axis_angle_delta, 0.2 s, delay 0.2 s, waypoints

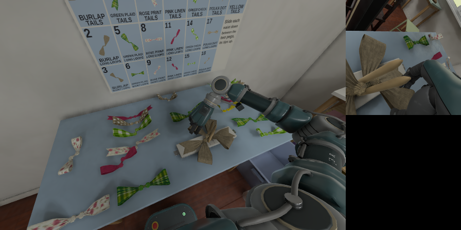R 406 -235 934, 15 10 -98, -57 82 -1, 39, tips 15 14 124, 24 66 126, 6 72 125, -10 43 56, -22 42 51. Base. Head -17 49. Camera 127 -28 1408, 63 -19 -75, -30 -96 0

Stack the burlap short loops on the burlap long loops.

position: 0.0 0.1 -3.2; rotation: 0.03 -0.86 -0.50 0.2; gripper: 2.5; thumb: 0.2 3.1 -0.7; index: -0.2 -1.6 -0.5; middle: -0.1 -1.4 -0.5; ring: 0.0 0.0 -0.1; little: 0.1 -0.1 0.1
base: 0.0 -0.1 0.0
